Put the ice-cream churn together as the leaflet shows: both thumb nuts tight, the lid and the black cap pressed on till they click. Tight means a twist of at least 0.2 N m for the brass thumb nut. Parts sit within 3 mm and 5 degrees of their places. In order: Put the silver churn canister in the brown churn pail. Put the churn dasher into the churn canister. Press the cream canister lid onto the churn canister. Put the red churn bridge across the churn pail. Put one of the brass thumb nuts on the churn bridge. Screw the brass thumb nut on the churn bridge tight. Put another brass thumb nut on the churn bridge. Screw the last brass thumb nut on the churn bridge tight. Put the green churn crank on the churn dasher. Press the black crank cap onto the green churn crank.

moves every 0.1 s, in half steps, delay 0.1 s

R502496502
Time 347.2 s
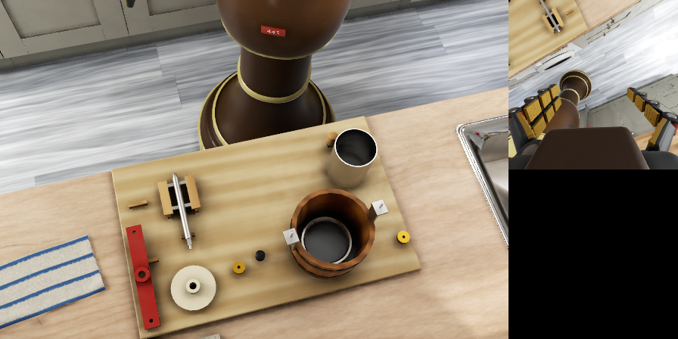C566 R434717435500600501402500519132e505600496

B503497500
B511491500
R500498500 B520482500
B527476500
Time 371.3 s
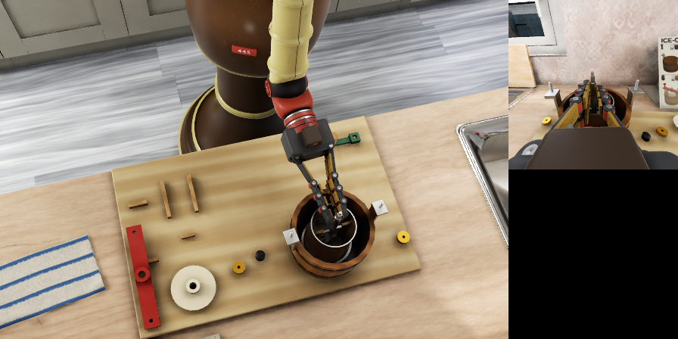C566 R546767347531514406405499468012e520657443

R499496504500500500519
hold
hold
R498496502500500498500
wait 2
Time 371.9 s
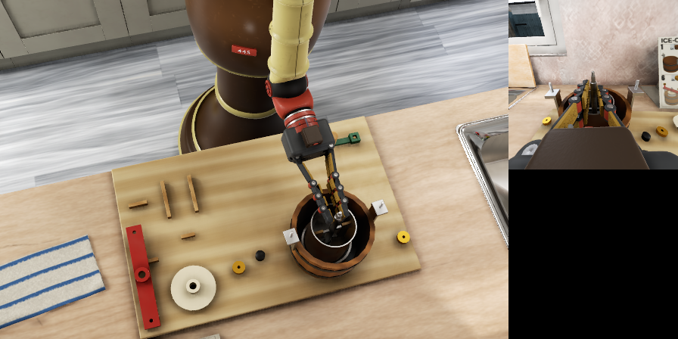C566 R546767348531513406405499468018e520657443

hold
hold
R496496509
R492494518
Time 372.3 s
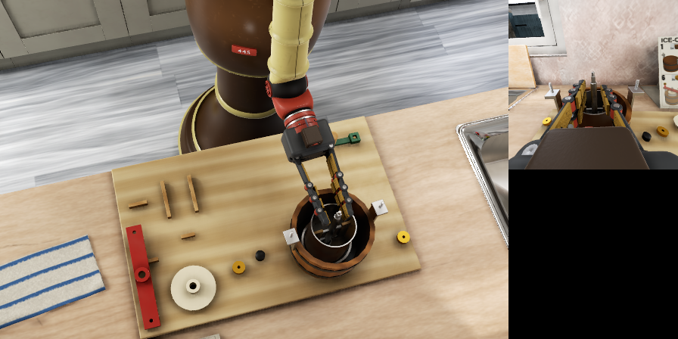C566 R546767347531513406405500468031e520657443

R483488533502502502500
R469480546504502501500
R452466533516504507503
R432452497532510513500
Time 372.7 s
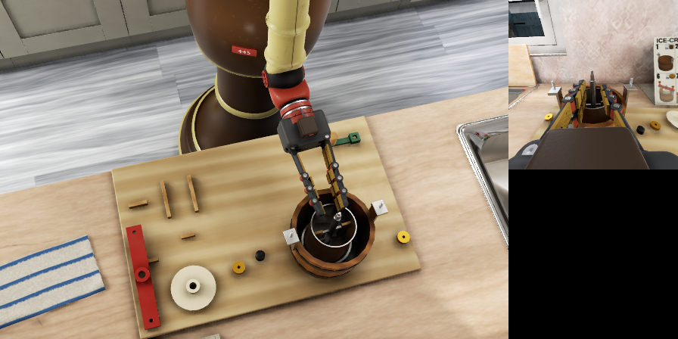C566 R543765353530515406405499469031e519653446

R416442466546516520504
R409446453550520523500
R408456449551520527504
R408470449552520529500
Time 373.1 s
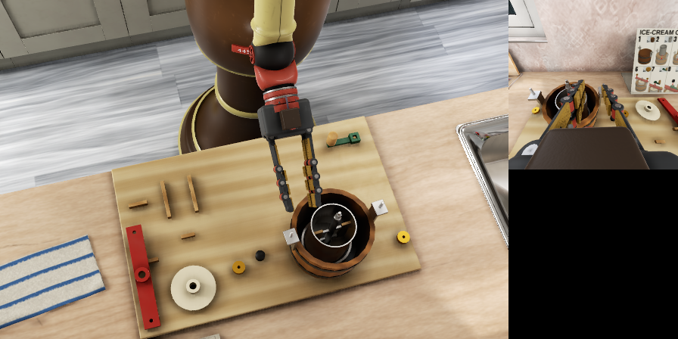C566 R527756349518544412403494478036e513632457

R413482452551516525500
R425492458545508518500
R430500463541502511500e483504451
R424514462543498509503
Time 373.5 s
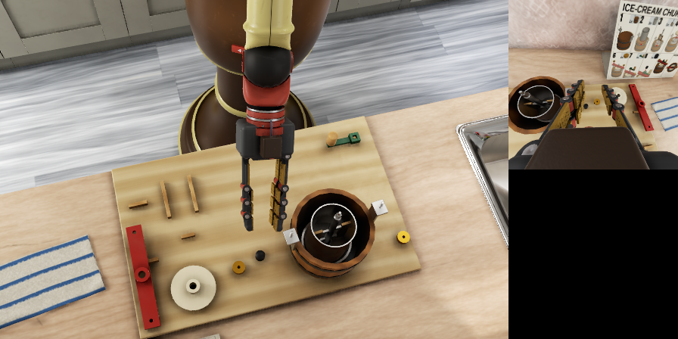C566 R510752338499573432403483483037e511623456

R411532459549496509500
R413554458552494505500
R424572462551494499500
R438578469546494496504
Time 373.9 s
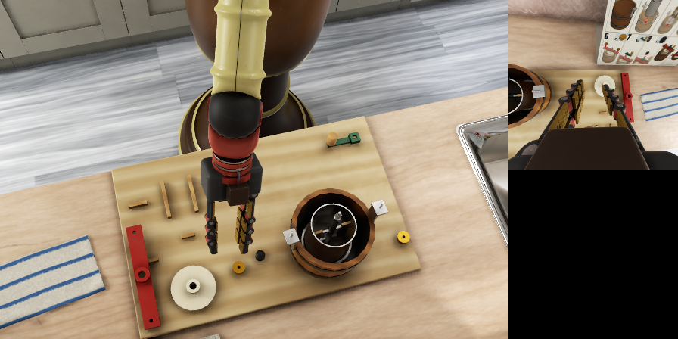C566 R494759329497592461405485474040e505630438

R447572475538496495500
R455564482532498497500
R462562488526498498500
R471564490519500502500
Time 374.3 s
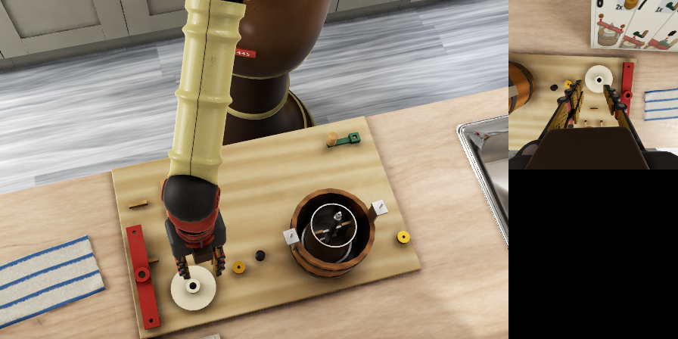C566 R481777322501600494405499468044e496654414

R483552496511500504500
R494532499
R498512502
hold
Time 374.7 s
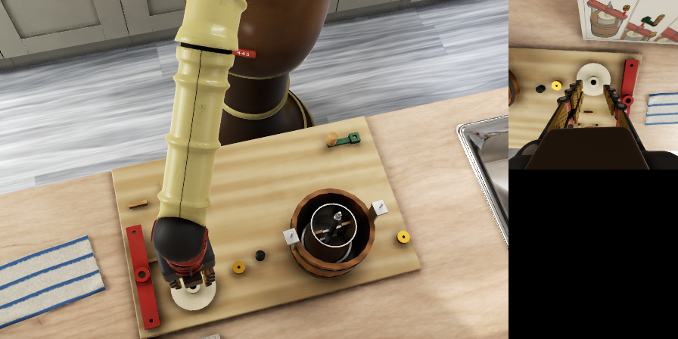C566 R478787320500600502405500467044e495662409

hold
hold
hold
R498496500
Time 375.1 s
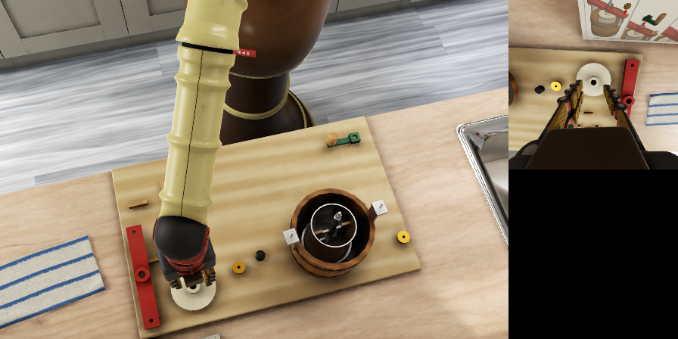C566 R478788321499600501405500468044e495662409

R498496500
hold
R498496502
hold
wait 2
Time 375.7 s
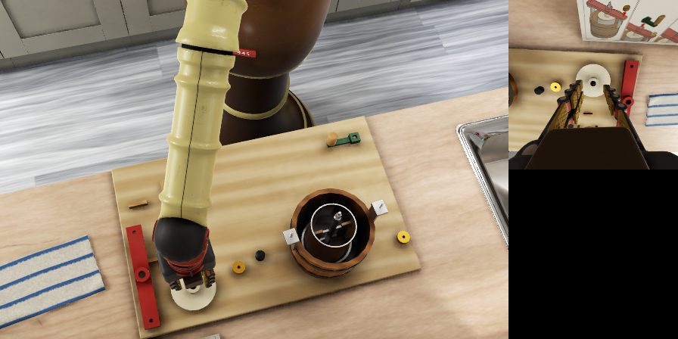C566 R478788320499600501405500468044e495663409

R498504502
R500512500
R500526498
R500536498
R498534500
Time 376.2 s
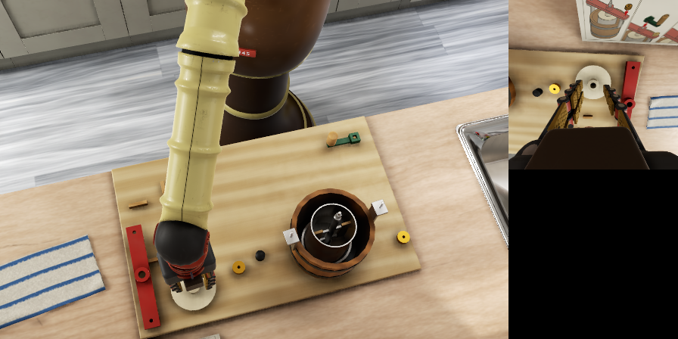C566 R478791319499600501405500468044e494665408

R498524502498500500460
R499510504498500500460
R499504506500500500460
R498498502
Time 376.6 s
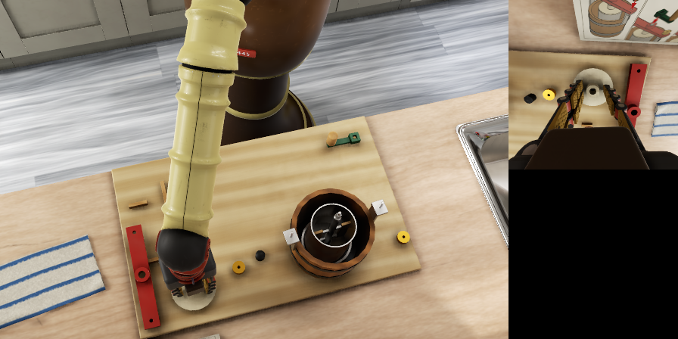C566 R478797319499600501405500468044e494669406

R498498502500500498460
R498496502500500498464
hold
hold
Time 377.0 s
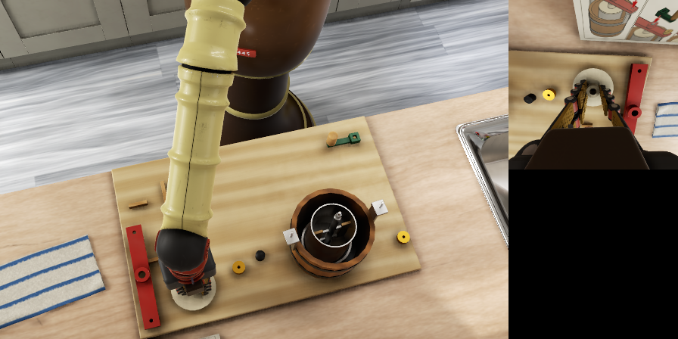C566 R478797319500600501405500468025e494669406

hold
hold
hold
hold
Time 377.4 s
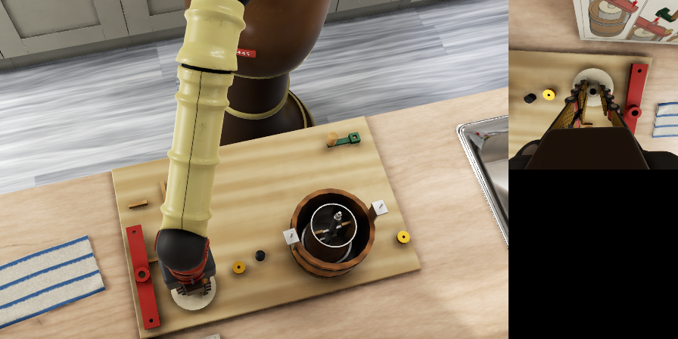C566 R478797319500600501405500468025e494669406

R499496504
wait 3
R499486504
R499472504
R498446502
R500424502
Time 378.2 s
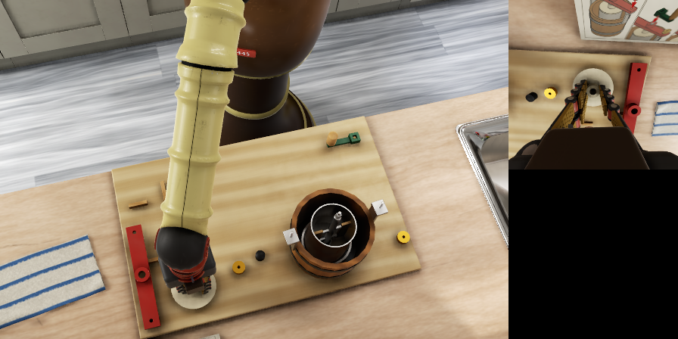C566 R478795320500600501405500468025e494667407

R512406508
R525398513
R543396517
R556400522
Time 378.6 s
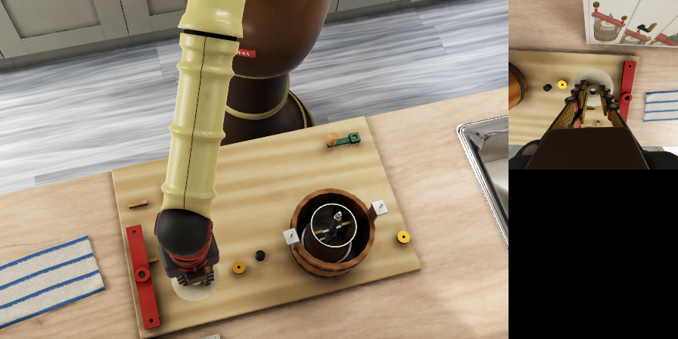C566 R481778320500600500405500468025e496655412

R567408526
R574416528
R585430532
R592442534
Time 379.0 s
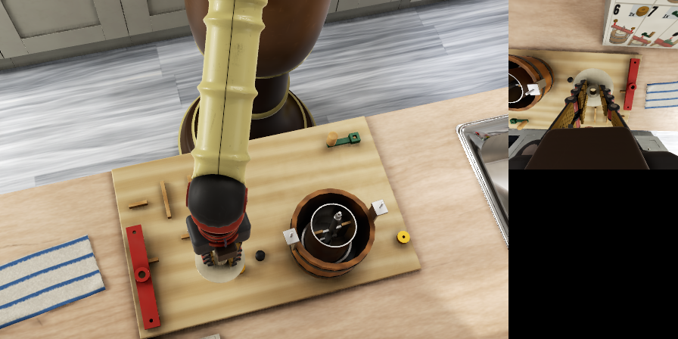C566 R497757326499600500405500468025e506639422

R599458537
R603468538
R605474540
R603474540
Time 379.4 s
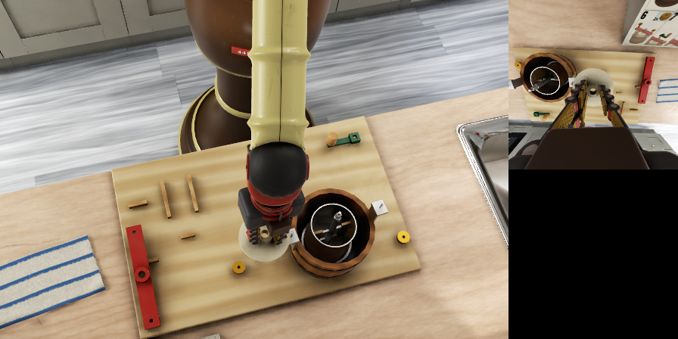C566 R515749332499600500405499468025e513633427

R603474538
R601474539
R590480535
R572490529
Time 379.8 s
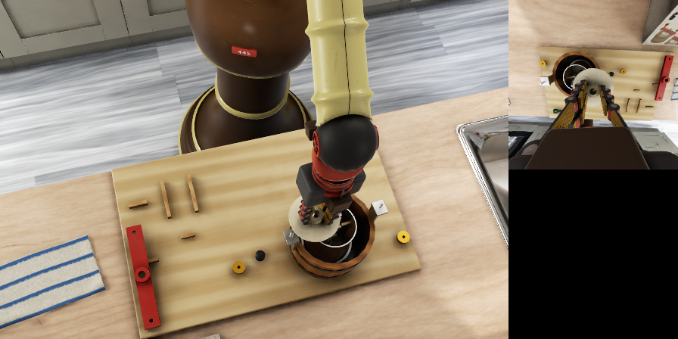C566 R537745340499600500405499468025e523628434

R541504517
R516514509
hold
hold
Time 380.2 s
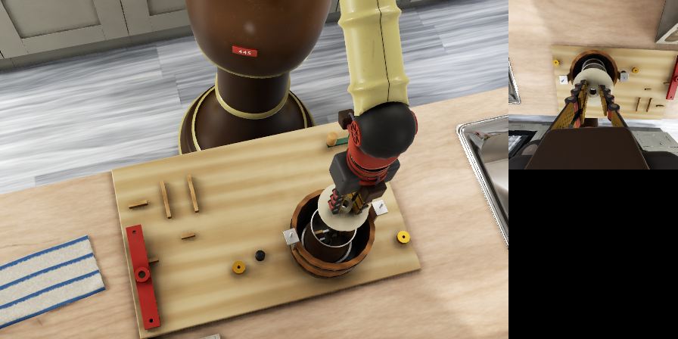C566 R548745344499600501405500468025e527627435

hold
hold
hold
R498498502
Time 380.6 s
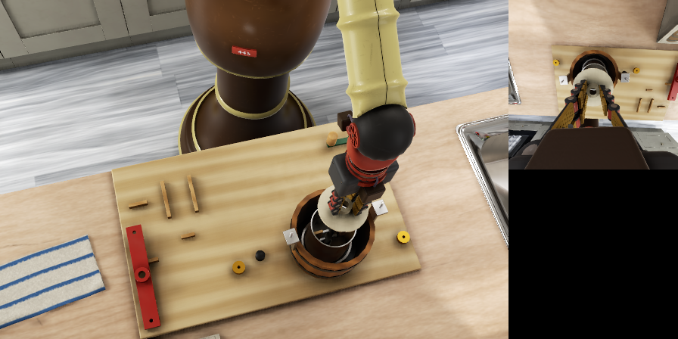C566 R548746344500600501405500468025e527627435

hold
R496500501
R497498503
hold
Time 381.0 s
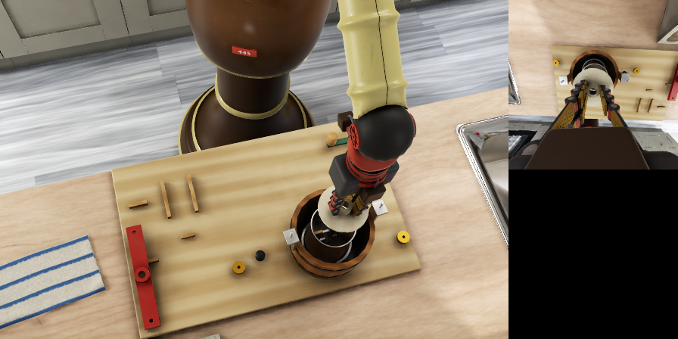C566 R548746343500600501405500468025e527627435

hold
R497504503
R494516501
R494526499
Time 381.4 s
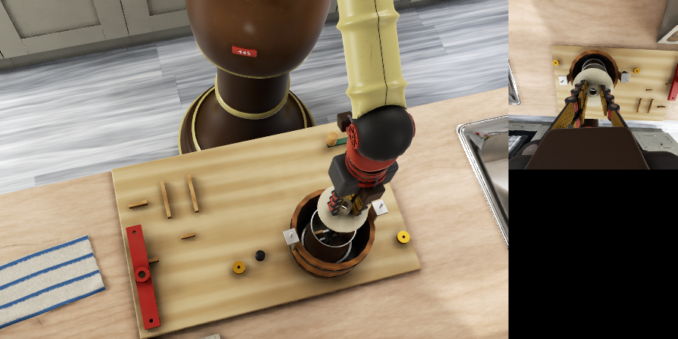C566 R547747344500600501405500468025e527628435

R496532501
R498534502
R499534504
R499536504
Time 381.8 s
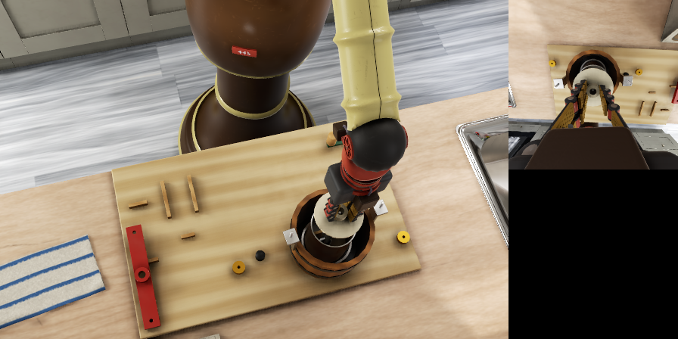C566 R547754343500600501405500468025e527631432

R497544503
R496544501
R496538501
R498530502
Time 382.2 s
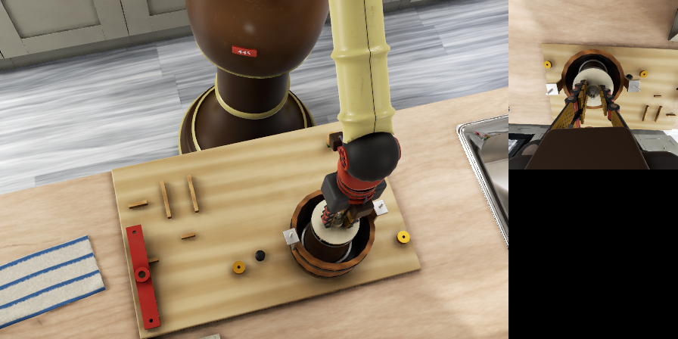C566 R547764343500600501405500468025e528635429

R499522504
R497516505
R497522503
hold
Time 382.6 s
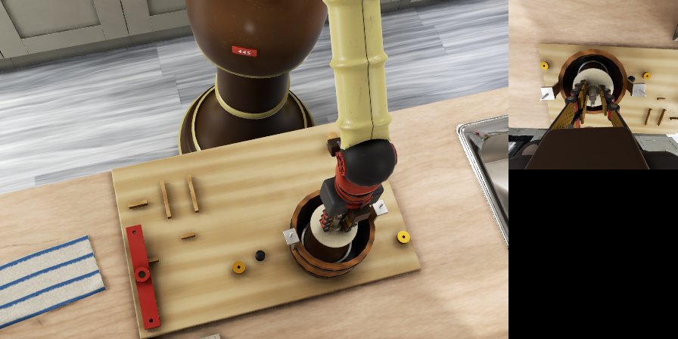C566 R547768343500600501405500468025e528637427

hold
R497516505
R497510505
R497504505
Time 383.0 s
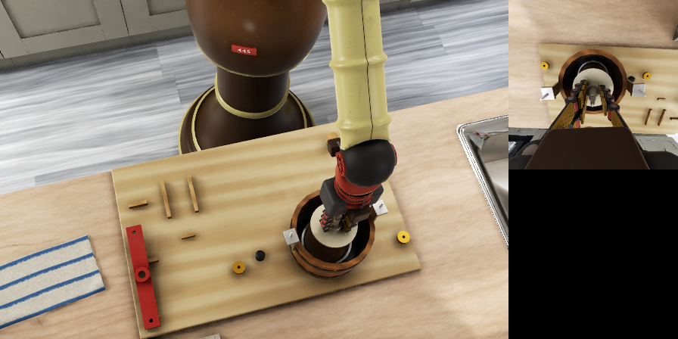C566 R547768343500600501405500468025e529638426

R497500505500500500519
R497498505
hold
hold
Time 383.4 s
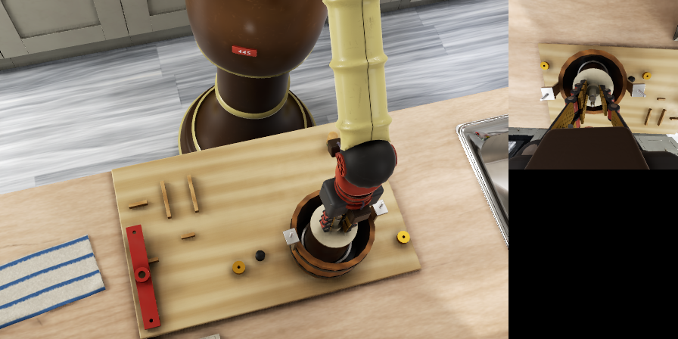C566 R547768343500600501405500468025e528637427

hold
hold
hold
hold
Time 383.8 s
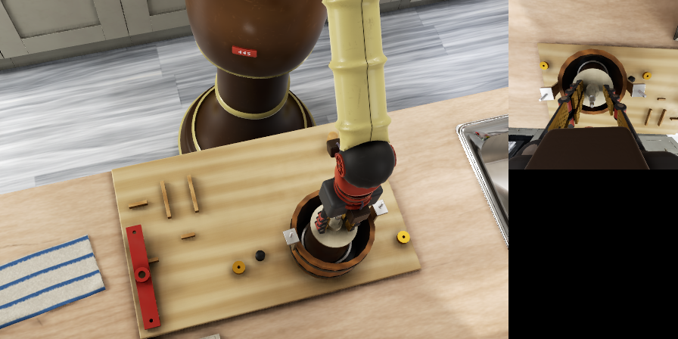C566 R547768343500600501405500468044e528637427

R498494502
R498486502
R498474502
R498452502
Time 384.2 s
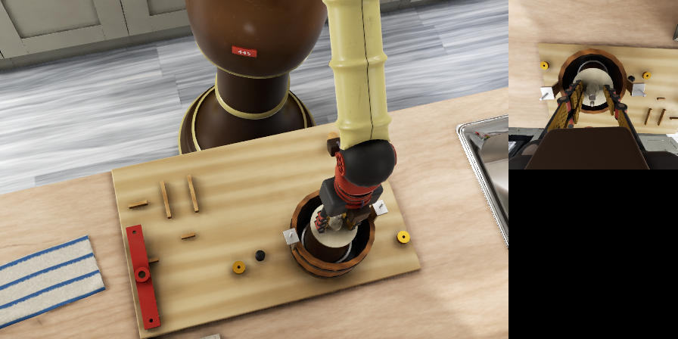C566 R547767343500600501405500468044e528637428

R499432504
R499412504
R493404504
R464428496
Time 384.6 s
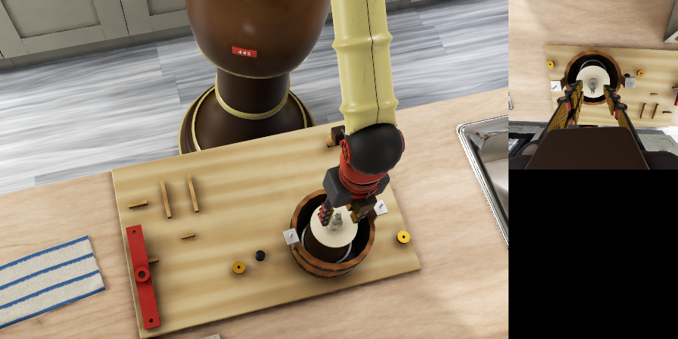C566 R547754343500600501405500468044e527631432

R432464489502502502500
R406498482
R397512480502504502500
R394518483502504502500
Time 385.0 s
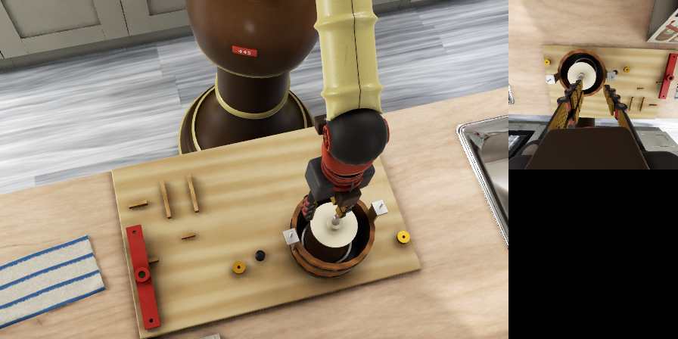C566 R535745340499600501405500468044e522628433

R394512483502502502503
R394514485502502502500
R394516485500502502503
R396520485500502502500
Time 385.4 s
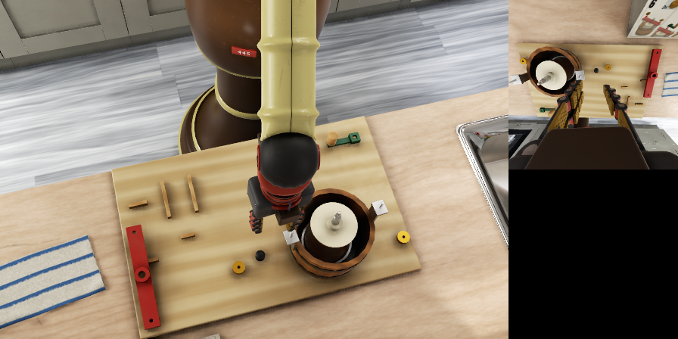C566 R513749336499600504405501470044e512631428

R396524483500504502500
R398534484502504502500
R400540484
R404544485501502504500
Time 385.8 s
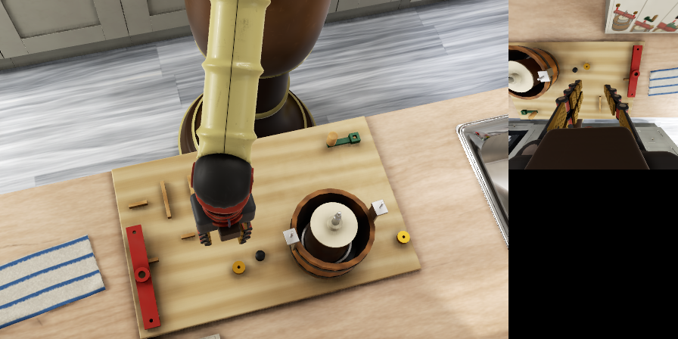C566 R489757331499600506404501473047e500640420

R406546484501502504500
R409552488500502502500
R409558488500502502500
R411558487500502502500
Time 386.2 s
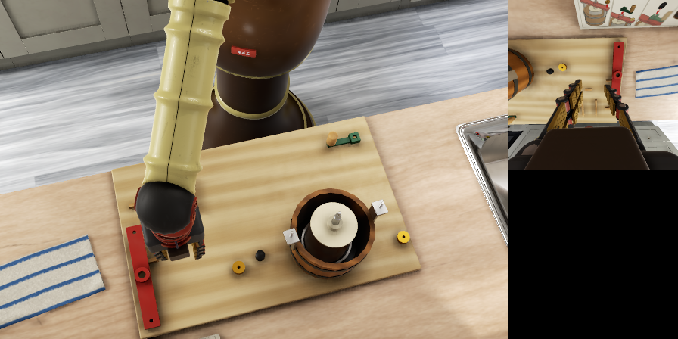C566 R472766328498600507403500474047e492648415

R417558488500502502500
R437558492500502502500
R456556496
R480542501
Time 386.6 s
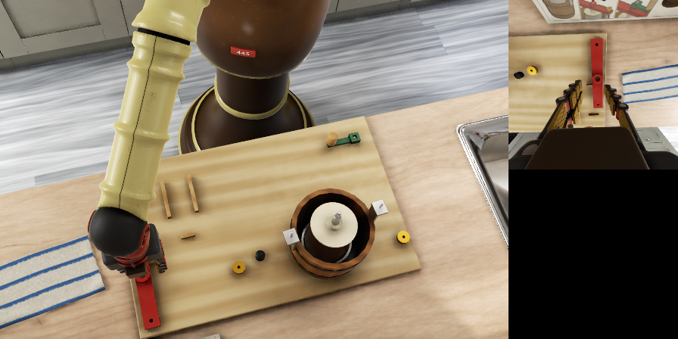C566 R455779324498600509403501475047e483662410

R495524503
R501508504
hold
hold
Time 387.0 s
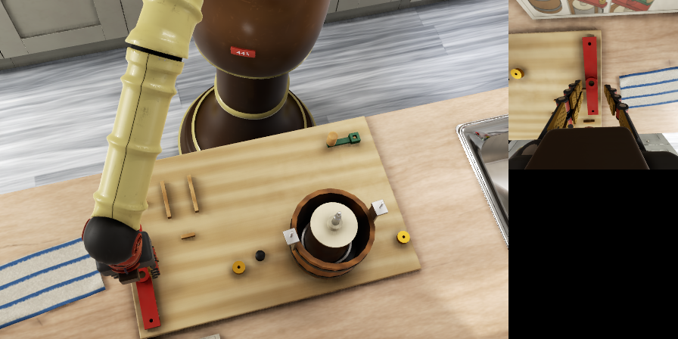C566 R452786324498600509403500476047e481666408

hold
hold
hold
R503494503
hold
